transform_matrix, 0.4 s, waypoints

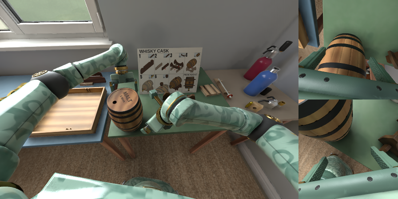R 381 24 900, 26 34 -91, 82 -58 2, 110. L 516 190 899, -50 -16 -85, 32 -95 -1, 110. Base. Head 8 50. Camera 169 11 1306, 64 9 -77, 14 -99 0
right matrix: 0.517 0.816 0.258 0.381 0.743 -0.577 0.338 0.024 0.425 0.017 -0.905 0.900; gripper: 0.110
left matrix: 0.806 0.319 -0.498 0.516 0.276 -0.948 -0.161 0.190 -0.523 -0.008 -0.852 0.899; gripper: 0.110
base: 0.000 0.000 0.000
head: 0.140 0.872

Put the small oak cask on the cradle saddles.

right matrix: 0.543 0.767 0.340 0.367 0.652 -0.641 0.404 0.088 0.528 0.002 -0.849 0.895
left matrix: 0.806 0.314 -0.502 0.515 0.270 -0.950 -0.159 0.189 -0.527 -0.007 -0.850 0.899
